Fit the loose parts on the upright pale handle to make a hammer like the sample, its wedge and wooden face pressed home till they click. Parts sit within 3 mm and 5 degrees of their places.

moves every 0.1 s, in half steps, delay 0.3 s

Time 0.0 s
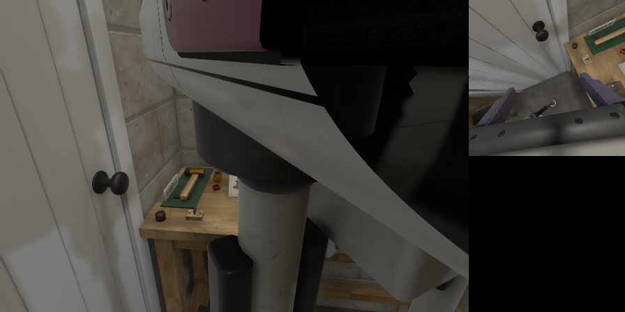C523 R489526364443582504528515595110e584533398

hold
R500496500
R500484500e500484500
R500466500e500466500
R500450500e500452500
R500444500e498448499
R500450500e498452499
R500458500e500458500
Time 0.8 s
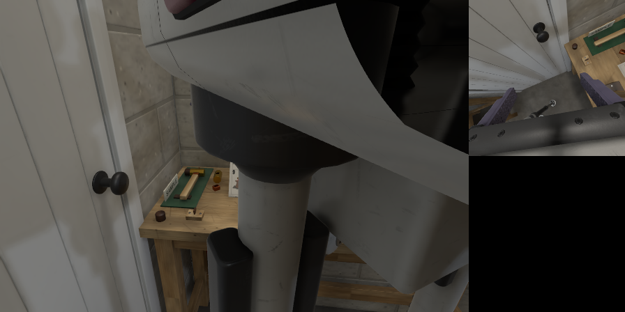C523 R489521364443582505528515595110e583527398

R500458500e500458500
R500460500e500460500
R500462500e500462500
R500464500e500462500
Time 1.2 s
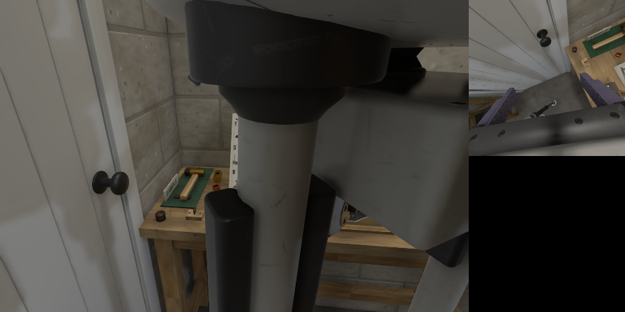C523 R489512364443582505528515595110e583518398

R500468500e502464501
R500480500e502474501
hold
hold
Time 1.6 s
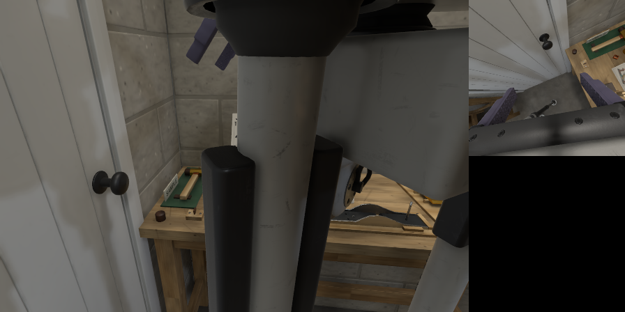C523 R489505364443582505528515595110e583512398

hold
hold
hold
B496499503
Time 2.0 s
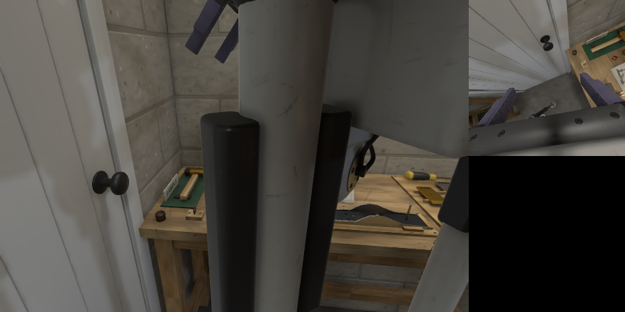C523 R489502364443582505528515595110e584509398

B485495510
B471489521
B457482531
B447478538
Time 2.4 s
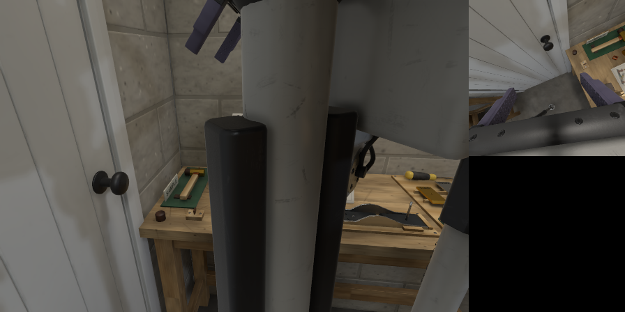C523 R489503363443582504527515595110e584509397

B442476542
B441476542
B446478540
B454482533
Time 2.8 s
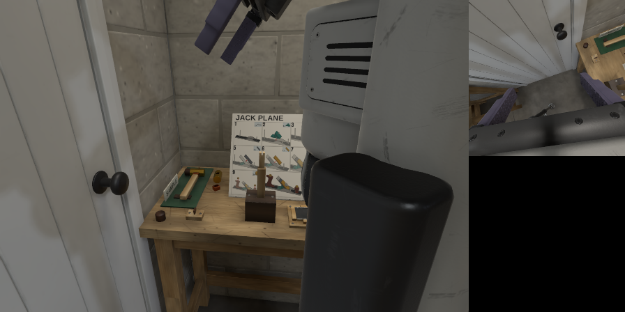C523 R496502341443582498518515597110e587509385

B466487525
B481493514
hold
hold
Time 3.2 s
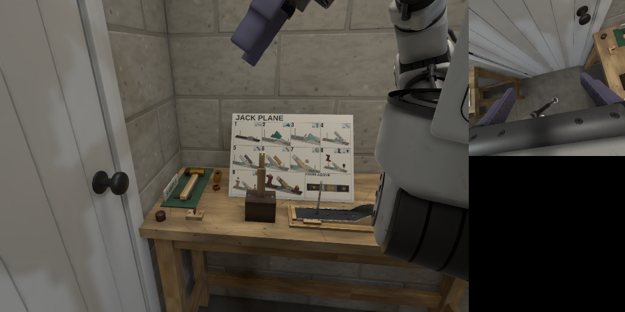C523 R505502322443582494509514599110e590509375

hold
hold
hold
hold
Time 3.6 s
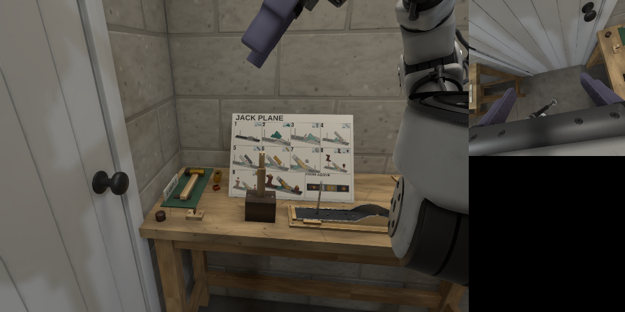C523 R505502320443582492508515599110e591509372

hold
R496512516500508500460
R492524533502518499460
R487540555501530498460
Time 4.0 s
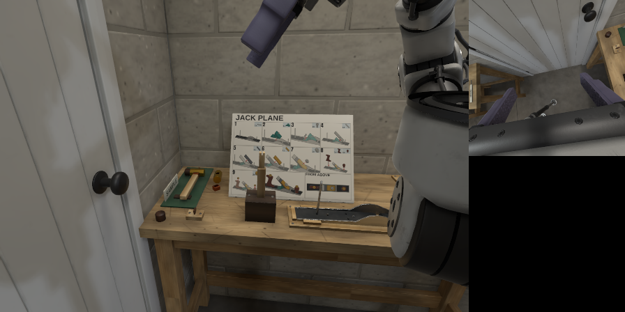C523 R506502319443582492508515599110e591509372

R485550570503536497500
R483558579503542497500
R483558579503542497460
R483558579504542499460
